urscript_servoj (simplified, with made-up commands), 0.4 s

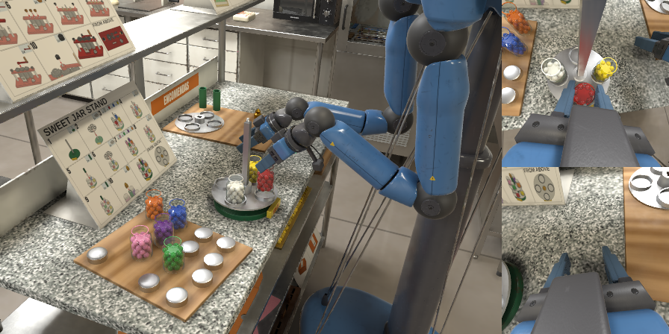R joints 0 -16 114 0 -48 0, 506 -216 915, 77 0 -64, 0 -100 0, 62. L joints -22 -18 136 5 -78 -7, 409 62 1000, 56 -32 -76, -50 -87 -1, 38. Torso joints 745. Base. Camera 359 1175 1623, 7 -87 -50, -99 -11 4
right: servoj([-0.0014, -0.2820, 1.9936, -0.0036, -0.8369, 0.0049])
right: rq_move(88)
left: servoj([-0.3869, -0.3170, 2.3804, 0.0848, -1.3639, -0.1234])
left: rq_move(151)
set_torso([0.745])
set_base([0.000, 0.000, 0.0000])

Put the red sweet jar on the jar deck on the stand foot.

left: servoj([-0.3878, -0.3298, 2.3593, 0.0849, -1.3306, -0.1257])
left: rq_move(254)
set_base([0.000, 0.000, 0.0001])
